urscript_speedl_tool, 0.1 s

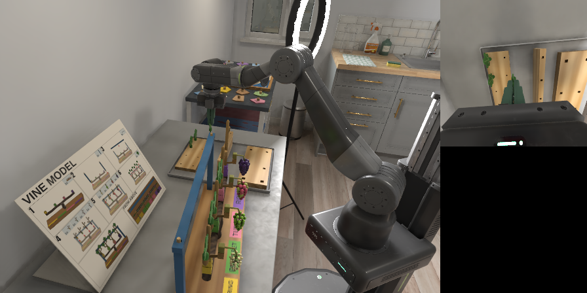R -16 543 1126, 0 100 0, 98 0 -21, 2. Base. Camera 692, 2 51 86, 100 -4 0

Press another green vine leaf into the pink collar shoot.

speedl(in_tool([-0.213, 0.133, -0.149, 0.01, 0.01, -0.06]), a=5)
rq_move(255)
set_base([0.000, 0.000, 0.00])
